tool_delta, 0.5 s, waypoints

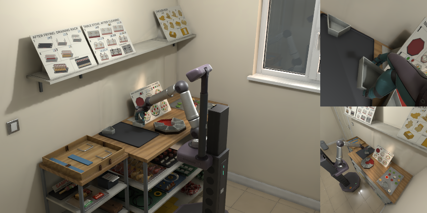R -166 1306 2918, 0 100 0, -59 0 80, 75, tips 15 1 125, 24 92 126, 7 92 125, -10 42 56, -22 42 51. Base. Camera 1406, 0 37 93, 100 0 0

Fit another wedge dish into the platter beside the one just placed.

R337487499500499534485t501522500i499491501m499490499r500502499l500500500 B500500500
